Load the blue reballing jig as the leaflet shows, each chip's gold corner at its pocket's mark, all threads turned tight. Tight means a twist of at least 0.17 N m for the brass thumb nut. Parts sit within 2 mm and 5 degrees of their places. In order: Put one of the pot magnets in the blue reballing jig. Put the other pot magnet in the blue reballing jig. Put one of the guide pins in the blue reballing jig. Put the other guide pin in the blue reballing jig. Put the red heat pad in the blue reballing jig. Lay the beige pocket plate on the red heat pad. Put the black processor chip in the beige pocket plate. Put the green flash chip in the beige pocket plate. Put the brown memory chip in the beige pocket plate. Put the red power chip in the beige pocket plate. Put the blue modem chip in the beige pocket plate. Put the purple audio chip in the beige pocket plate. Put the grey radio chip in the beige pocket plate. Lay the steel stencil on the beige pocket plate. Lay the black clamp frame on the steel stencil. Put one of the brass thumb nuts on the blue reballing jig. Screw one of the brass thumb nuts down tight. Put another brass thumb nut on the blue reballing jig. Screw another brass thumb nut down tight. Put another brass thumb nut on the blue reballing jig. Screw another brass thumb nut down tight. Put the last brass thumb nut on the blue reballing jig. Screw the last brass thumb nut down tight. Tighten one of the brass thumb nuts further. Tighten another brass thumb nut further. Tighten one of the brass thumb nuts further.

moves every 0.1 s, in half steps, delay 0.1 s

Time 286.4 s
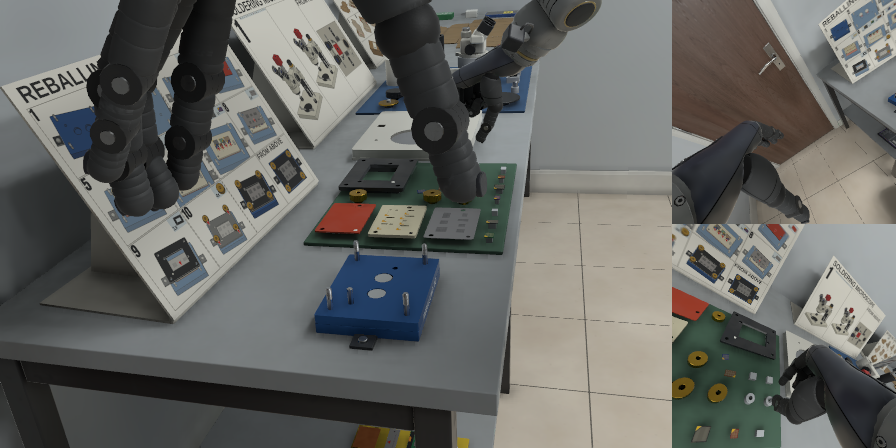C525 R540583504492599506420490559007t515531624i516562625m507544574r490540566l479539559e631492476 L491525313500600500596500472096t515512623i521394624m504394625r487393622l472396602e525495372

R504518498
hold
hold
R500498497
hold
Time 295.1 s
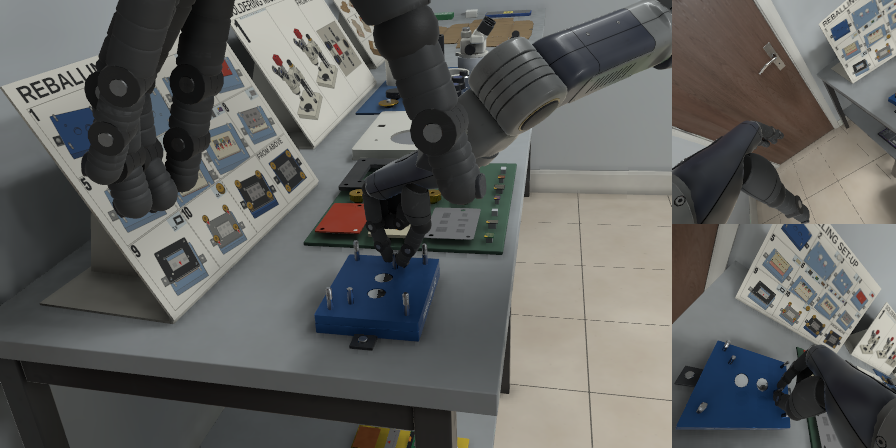C525 R504590422491599506420490559000t515537623i517554625m506544565r490542558l478541552e594541449 L491525312500600500596500472096t515512623i521394624m504394625r487393622l472396602e525495372

Rt500498500i499502500
Rt500497500i499503500
Rt500497500
Ri499504500m500500502r500499502l500499501
Ri500504500
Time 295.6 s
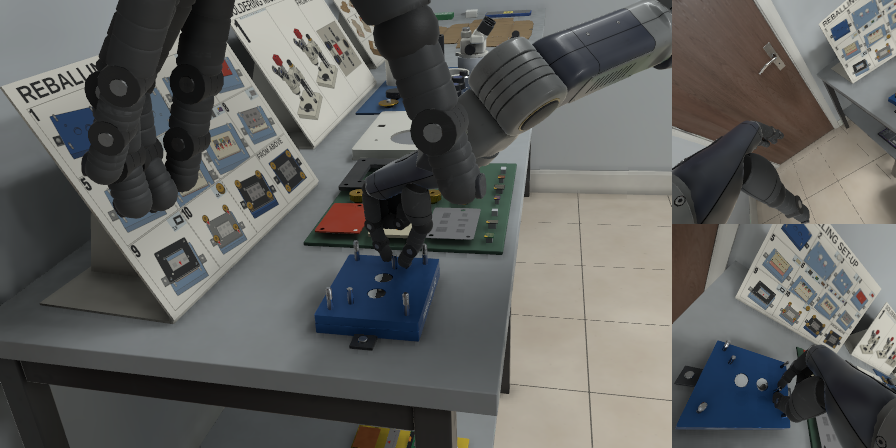C525 R504590422491599506420490559002t515534624i516557625m506544565r490542558l478541552e594541449 L491525312500600500596500472096t515512623i521394624m504394625r487393622l472396602e525495372

Rt500499500i500504500m500498504r500497504l501497503
Rm500498505r500499505l501499505
R501498499t500499500
R501490499i499501500m500500502r500501503
R501480499t500499501m500500502l500500502
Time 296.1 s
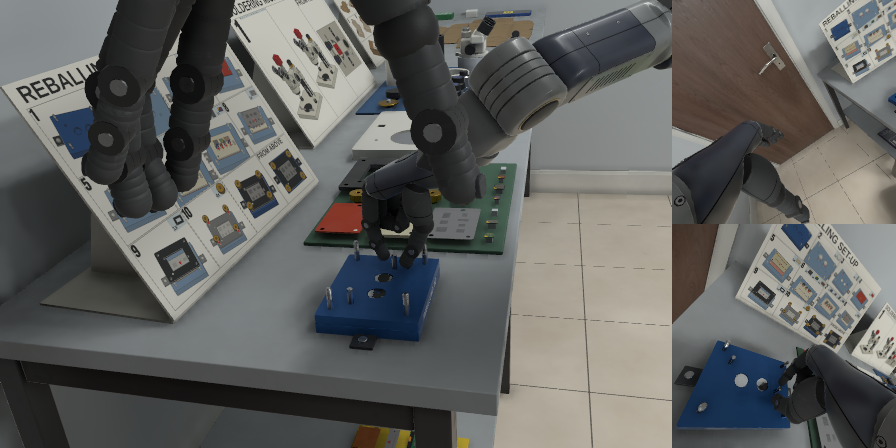C525 R504590422491599506420490559005t515532624i516562625m506542571r491540564l479539557e594541449 L491525312500600500596500472096t515512623i521394624m504394625r487393622l472396602e525495372

R501470499r500500502l500500502
R503464500m500501502
R501462499l500500501
R501468499
R503482500m500501501
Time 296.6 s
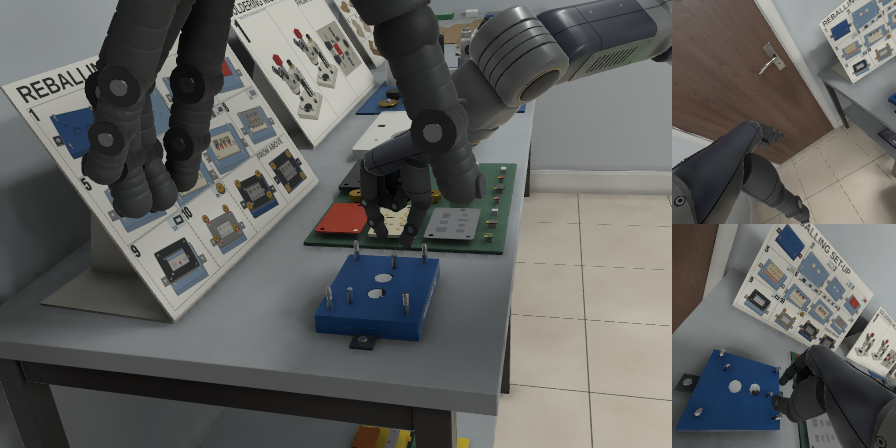C525 R504582421491599506420490559006t515531625i515562625m507543573r491540566l479539560e594541449 L491525312500600500596500472096t515512623i521394624m504394625r487393622l472396602e525495372

hold
hold
hold
Rt500499500i500502501m500500501
Rt500490502i500513503m499501512
Rt499474502i503528502m498513534
